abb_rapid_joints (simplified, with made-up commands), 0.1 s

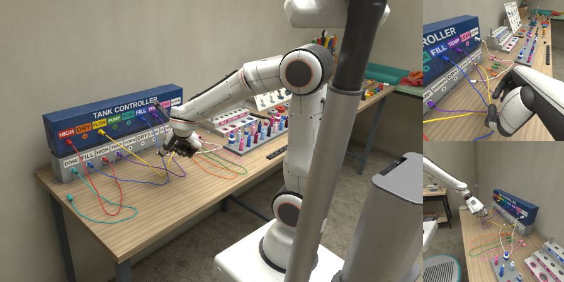R joints -15 2 127 -67 42 133, 618 46 114, 47 26 -85, 29 -95 -13, 5, tips 25 47 154, 26 86 156, 9 62 105, -14 57 94, -31 55 84. Torso joints 474. Base. Camera -294 652 746, 66 -60 -46, -65 -76 6
MoveAbsJ [-14.9,1.6,126.7,-67.5,41.9,132.6], v10, fine, tool0;
g_MoveTo 5.2;
Set_thumb [24.8,47.4,154.3];
Set_index [25.5,86.0,156.3];
Set_middle [8.7,61.7,105.2];
Set_ring [-13.7,57.3,93.9];
Set_little [-30.5,55.3,84.2];
Set_torso [473.6];
Set_base [0.0,0.0,0.0];

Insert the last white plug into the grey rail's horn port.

MoveAbsJ [-7.4,1.4,127.6,-68.9,35.2,129.5], v400, fine, tool0;
Set_thumb [24.9,47.5,154.3];
Set_index [25.5,86.1,156.7];
Set_middle [9.1,61.5,105.1];
Set_ring [-13.7,57.4,94.0];
Set_little [-30.4,55.5,84.0];
Set_base [0.2,0.0,0.0];
